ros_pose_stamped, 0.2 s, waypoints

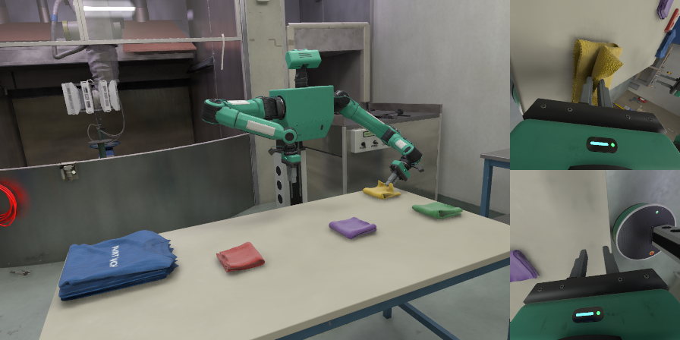R 439 -322 950, -1 1 -100, -100 6 1, 30. L 538 192 847, -3 -76 -65, -2 -65 76, 10. Base. Camera 1784 -1113 1383, -89 40 -23, 43 90 -7
right_pose: {position: {x: 0.4393, y: -0.3220, z: 0.9500}, orientation: {x: 0.687, y: -0.727, z: -0.004, w: 0.000}}
right_gripper: {position: 0.0301}
left_pose: {position: {x: 0.5377, y: 0.1922, z: 0.8465}, orientation: {x: 0.909, y: -0.016, z: -0.009, w: 0.416}}
left_gripper: {position: 0.0104}
base: {forward: 0.0000, left: 0.0000, turn_left: 0.000}

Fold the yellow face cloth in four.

right_pose: {position: {x: 0.4393, y: -0.3223, z: 0.9498}, orientation: {x: 0.687, y: -0.727, z: -0.004, w: 0.001}}
left_pose: {position: {x: 0.5378, y: 0.1943, z: 0.8425}, orientation: {x: 0.905, y: -0.016, z: -0.010, w: 0.424}}
left_gripper: {position: 0.0071}
base: {forward: -0.0001, left: 0.0000, turn_left: 0.000}
